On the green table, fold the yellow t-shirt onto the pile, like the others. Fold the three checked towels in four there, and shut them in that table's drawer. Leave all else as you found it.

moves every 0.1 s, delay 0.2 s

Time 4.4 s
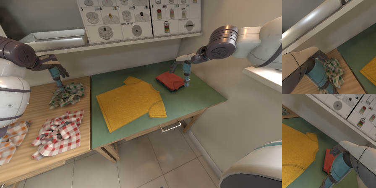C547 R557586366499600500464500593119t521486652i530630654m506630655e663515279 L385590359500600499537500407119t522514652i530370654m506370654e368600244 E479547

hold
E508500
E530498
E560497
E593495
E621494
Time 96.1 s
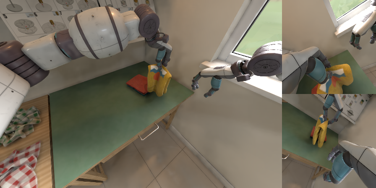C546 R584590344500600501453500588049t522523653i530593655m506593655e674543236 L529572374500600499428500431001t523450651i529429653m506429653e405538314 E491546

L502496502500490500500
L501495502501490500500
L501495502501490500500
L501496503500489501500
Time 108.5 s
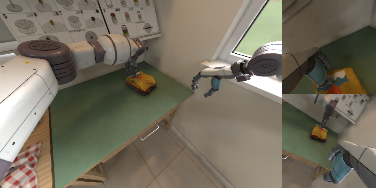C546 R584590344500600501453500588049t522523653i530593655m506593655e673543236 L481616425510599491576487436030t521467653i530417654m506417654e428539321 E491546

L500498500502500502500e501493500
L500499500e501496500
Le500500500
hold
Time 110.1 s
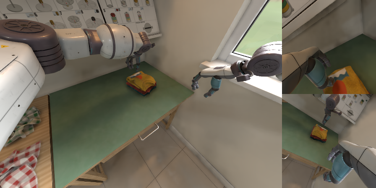C546 R584590344500600501453500588049t522523653i530593655m506593655e674543236 L487602420500600500570500428043t521474653i530410654m506410654e424527320 E491546

L517495475499508500500e490492496
L517496474499508499500e492491497
L517497475499508499500e492493497
L517497476499508500500e494493497
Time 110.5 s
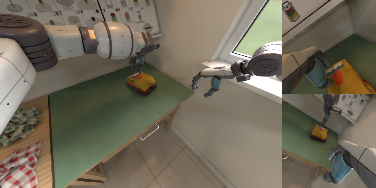C546 R584590344500600501453500588049t522523653i530593655m506593655e674543236 L494599410500600501561501421043t521474653i530410654m506410654e420523318 E491546

L516499476499508500500
L515498477500507500500
L513501479499506500500
L508501488
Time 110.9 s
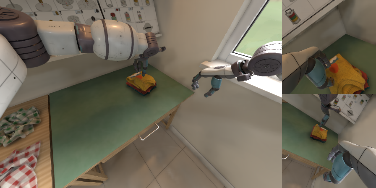C546 R584590344500600501453499588049t522523653i530593655m506593655e673543236 L501597399500600500551500414044t521474653i530410654m506410654e417520317 E491546

hold
L500501500
hold
Lt501501500i500499500
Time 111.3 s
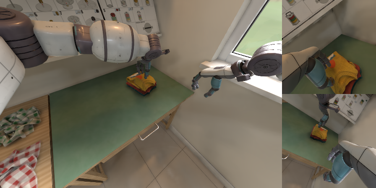C546 R584590344500600501453500588049t522523653i530593655m506593655e673543236 L504598393500600500546500411044t521474653i530410654m506410654e416520317 E491546

Lt519494501i501486501m500494502
Lt551469491i503460495m500473504
L500500500t564443472i505436483m500431494
Lt548424452i507431468m501414475
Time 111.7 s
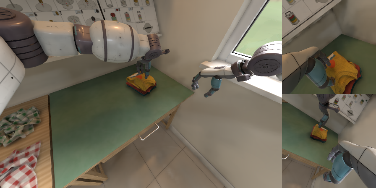C546 R584590344500600501453500588049t522523653i530593655m506593655e673543236 L504598393500600500546500411047t531472654i530402655m505407655e416520317 E491546

Lt504422443i505452470m501432469
Lt485448461i503478481
L500500500500501500500t487476481i501492491m500488488
Lt493493495
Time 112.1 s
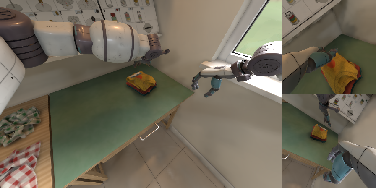C546 R584590344500600501453500588049t522523653i530593655m506593655e673543236 L504598393500600500546500411044t587387602i537328625m506318633e416520317 E491546

L500502500501500500500t496498499
L501510502504499502500t495499501i500499499
L503519505507498504500t497499501e512504504
L504527506510497505500e517509506
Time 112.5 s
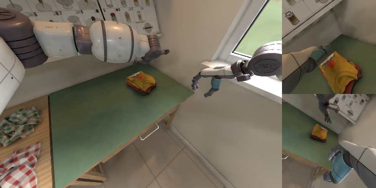C546 R584590344500600501453500588049t522523653i530593655m506593655e674543236 L504598393500600501546501411035t574372591i537323620m506311626e416520317 E491546

L504531508512496506500e521512507
L505536509513496508500
L505538509514495509500t501500500
L505537509514495508500e534525508
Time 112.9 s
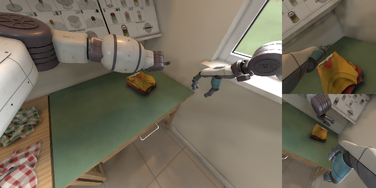C546 R584590344500600501453500588049t522523653i530593655m506593655e674543236 L505610397491598516550518415035t573372592i538323619m506311626e423524319 E491546

L505534508513496508500t499500500e533523506
L504529507511497507500t496499500
L503525505509498506500e522528503
L502514504506499504500t494497500i500500501e512520501
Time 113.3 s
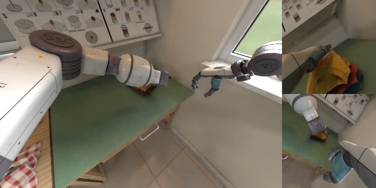C546 R584590344500600501453500588049t522523653i530593655m506593655e673543236 L507625402478592533551540424036t575373592i537323619m506311626e436534322 E491546

Lt497498500
L499500500t497499500i500500501
Lt501500500i500501500
Lt497499500i500501501
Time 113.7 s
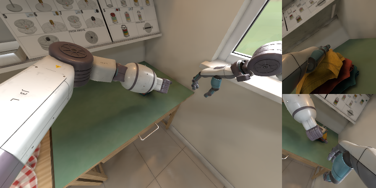C546 R584590344500600501453500588049t522523653i530593655m506593655e673543236 L508630403473588539550547428035t572372592i538323620m506311626e442542323 E491546

L499501499t494498500i500501501
L497502497t497499500i500499499
L496502495t502501500
L496501495500499500500t503501500
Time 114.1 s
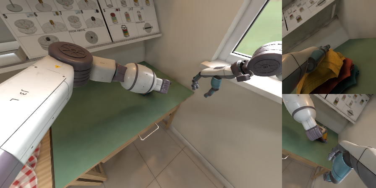C546 R584590344500600501453500588049t522523653i530593655m506593655e673543236 L507630403474588539550547428033t570371592i537323621m506311626e441542323 E491546

L497501496
L497502496499500500500
L497503496
L497503496
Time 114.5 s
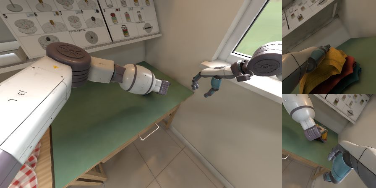C546 R584590344500600501453500588049t522523653i530593655m506593655e674543236 L505631401473588539551547428035t572372592i537323620m506311626e440542323 E491546

L497503497
L497504498
L497505498
L499505498
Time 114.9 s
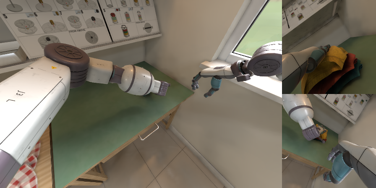C546 R584590344500600501453500588049t522523653i530593655m506593655e674543236 L504632399473588538551547428035t572372592i537323620m506311626e438543323 E491546

L500505499
L500506500
L500506500e505502501
L500506500
